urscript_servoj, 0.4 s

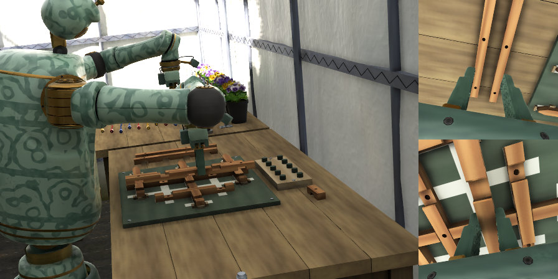R joints 97 34 -91 119 -130 107 62, 426 -104 54, 0 0 -100, -18 -98 0, 21. L joints 105 65 -81 108 138 -125 -104, 481 342 158, 0 0 -100, -19 -98 -1, 37. Torso joints 236. Base. Camera -4 -1701 515, 27 94 -23, 95 -30 -10
servoj([1.6903, 0.5851, -1.5920, 2.0727, -2.2771, 1.8697, 1.0790]) # right
rq_move(207) # right
servoj([1.8295, 1.1416, -1.4093, 1.8885, 2.4090, -2.1844, -1.8114]) # left
rq_move(169) # left
set_torso([0.236])
set_base([0.000, 0.000, 0.0000])

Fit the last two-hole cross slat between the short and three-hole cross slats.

servoj([1.6902, 0.5852, -1.5911, 2.0731, -2.2770, 1.8694, 1.0797]) # right
rq_move(255) # right
servoj([1.8295, 1.1415, -1.4097, 1.8879, 2.4090, -2.1853, -1.8117]) # left
set_base([0.000, 0.003, 0.0355])
